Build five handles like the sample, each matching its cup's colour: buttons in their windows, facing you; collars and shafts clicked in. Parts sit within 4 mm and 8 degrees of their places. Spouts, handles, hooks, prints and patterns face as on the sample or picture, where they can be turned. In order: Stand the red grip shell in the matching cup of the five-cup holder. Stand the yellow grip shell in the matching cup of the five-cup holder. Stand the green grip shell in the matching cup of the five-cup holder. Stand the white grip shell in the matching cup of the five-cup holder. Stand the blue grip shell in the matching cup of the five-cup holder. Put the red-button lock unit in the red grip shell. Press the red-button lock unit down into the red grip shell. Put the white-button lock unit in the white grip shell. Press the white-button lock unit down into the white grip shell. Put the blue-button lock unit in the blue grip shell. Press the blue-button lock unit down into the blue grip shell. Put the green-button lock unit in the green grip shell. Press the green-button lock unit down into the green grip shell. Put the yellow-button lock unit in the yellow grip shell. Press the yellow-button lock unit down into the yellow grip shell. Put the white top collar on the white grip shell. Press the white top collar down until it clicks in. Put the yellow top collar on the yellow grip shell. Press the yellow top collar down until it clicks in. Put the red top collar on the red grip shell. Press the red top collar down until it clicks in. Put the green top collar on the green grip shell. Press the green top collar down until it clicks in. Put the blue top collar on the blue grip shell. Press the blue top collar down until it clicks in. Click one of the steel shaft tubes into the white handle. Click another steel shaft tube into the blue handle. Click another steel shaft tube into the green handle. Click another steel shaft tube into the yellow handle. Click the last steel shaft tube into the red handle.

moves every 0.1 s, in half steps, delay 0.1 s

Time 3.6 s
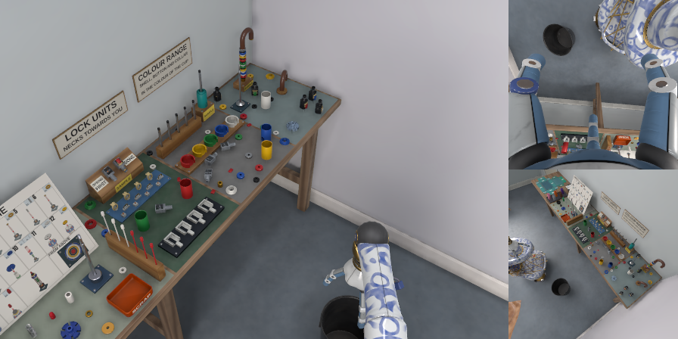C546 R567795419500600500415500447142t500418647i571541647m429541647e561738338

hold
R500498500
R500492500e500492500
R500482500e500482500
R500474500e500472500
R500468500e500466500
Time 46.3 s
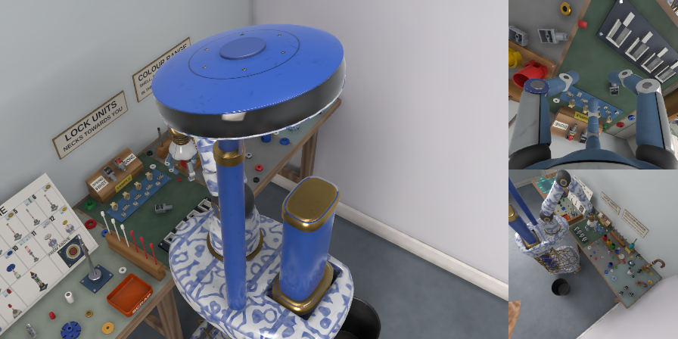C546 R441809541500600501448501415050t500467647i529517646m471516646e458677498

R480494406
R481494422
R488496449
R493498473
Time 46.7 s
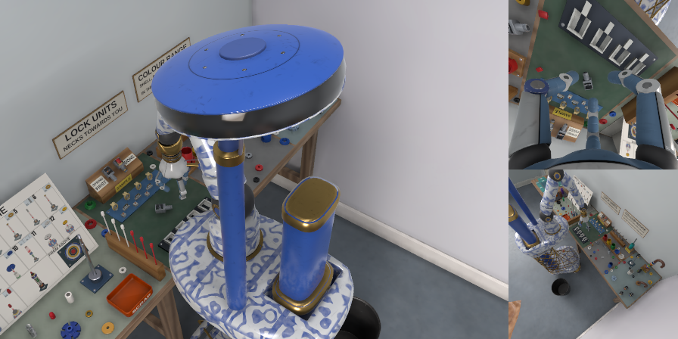C546 R436808522500600501448501415050t500467647i529517646m471516646e457673489

hold
hold
hold
B501498500
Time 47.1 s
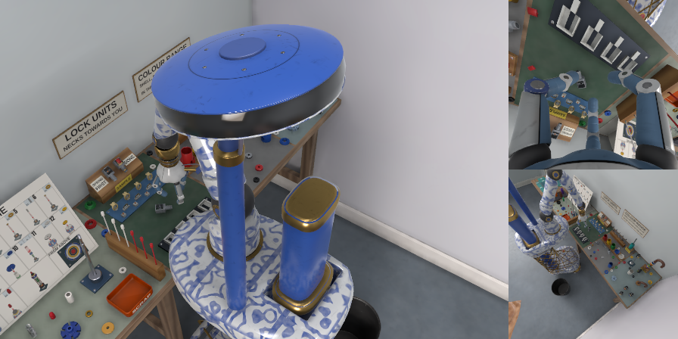C546 R436808520500600500448500415050t500467647i529517646m471516646e457673488

B504494500
B505492500
R500500502 B504495500
hold
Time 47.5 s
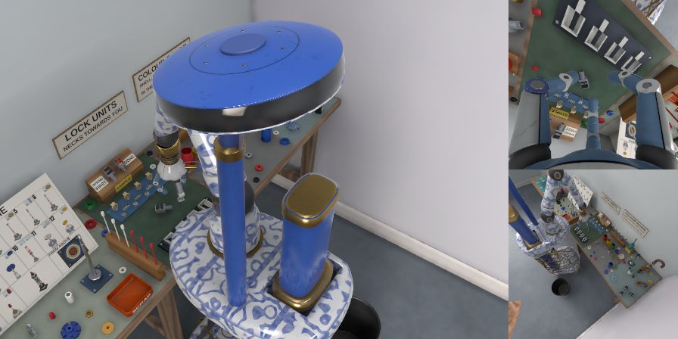C546 R436808523500600500448500415050t500467647i529517646m471516646e457673491

B501499500
B501498500
B502497500
B502496500
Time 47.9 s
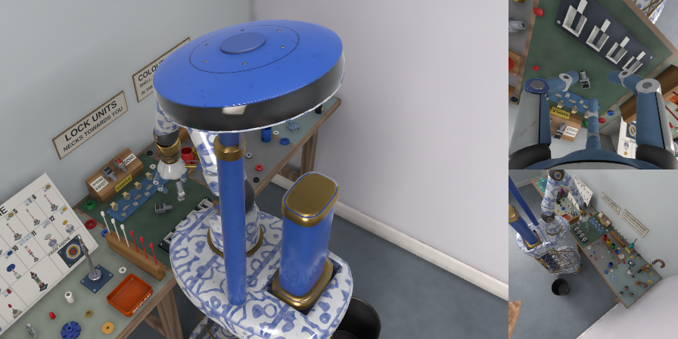C546 R436808524500600500448500415050t500467647i529517646m471516646e457673492

B503495500
B504495500
B504494500
B504493500
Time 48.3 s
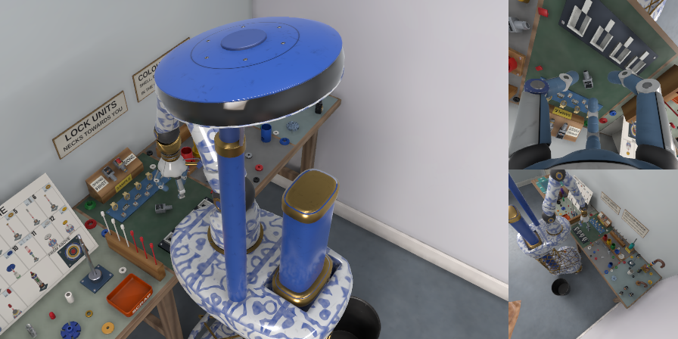C546 R436808526500600500448500415050t500467647i529517646m471516646e457673494

B505493500
B505493500
B505492500
B505491500
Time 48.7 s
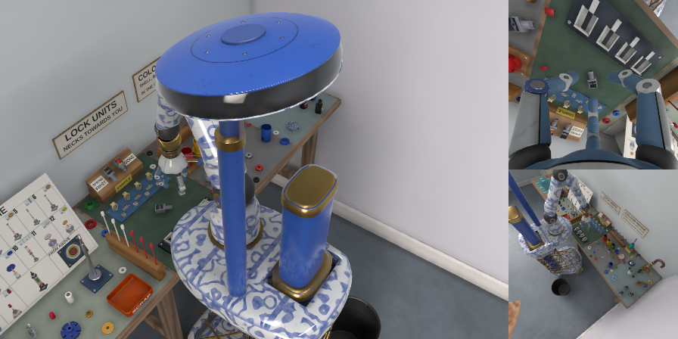C546 R436808530500600500448500415050t500467647i529517646m471516646e457673498

B506491500
B506491500
B506491500
B506491500
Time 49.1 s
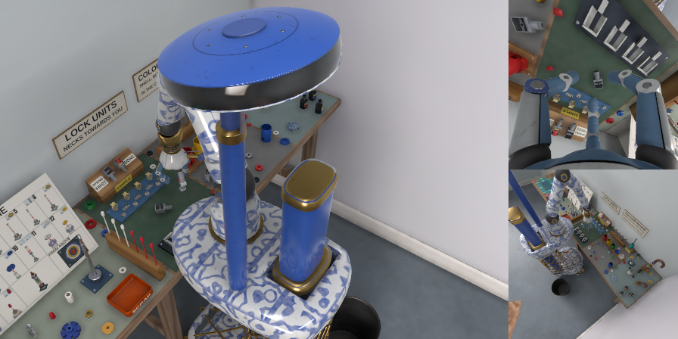C546 R437808535500600500448500415050t500467647i529517646m471516646e458673503

B506492500
B506492500
B506492500
B505492500
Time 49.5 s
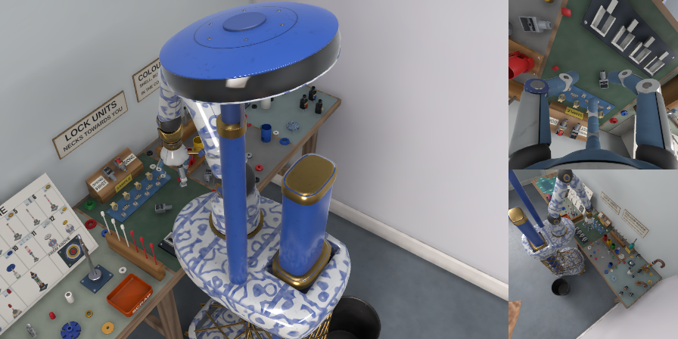C546 R437808539500600500448500415050t500467647i529517646m471516646e458673507

B505492500
B505492500
B504493500
B504494500
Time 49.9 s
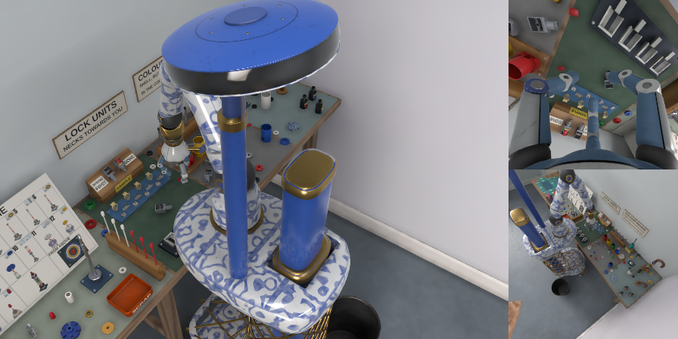C546 R437808543500600500448500415050t500467647i529517646m471516646e458673511

B504495500
B503496500
B502496500
B502497500
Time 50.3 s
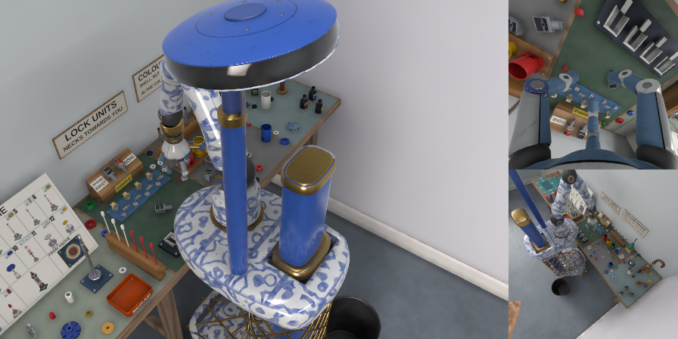C546 R437808545500600500448500415050t500467647i529517646m471516646e458673514

hold
B501499500
hold
hold
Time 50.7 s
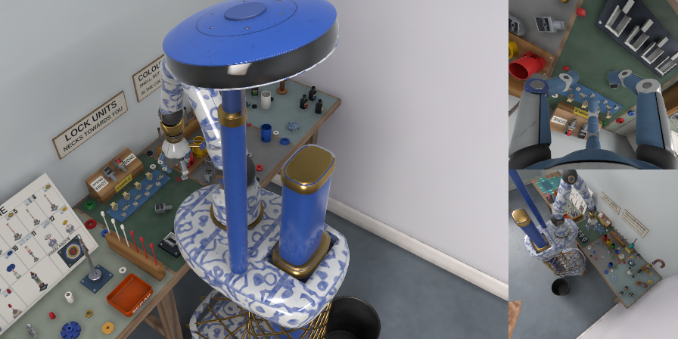C546 R437808546500600500448500415050t500467647i529517646m471516646e458673515

hold
B500499500
hold
B501498500
